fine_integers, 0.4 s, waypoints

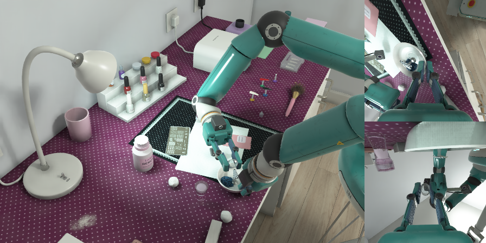R 495 -189 107, 0 100 -7, -100 0 1, 20. L 461 -159 34, 6 -37 -93, -16 91 -38, 4. Camera 780 390 777, -20 -74 -65, -97 25 1
49507,-18913,10715,-12586,12679,11816,2041,46059,-15913,3391,-2668,30404,-5932,415

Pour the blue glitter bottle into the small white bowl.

50346,-18832,10903,-10587,16601,13818,1680,46063,-15861,3420,-2664,30389,-5854,0
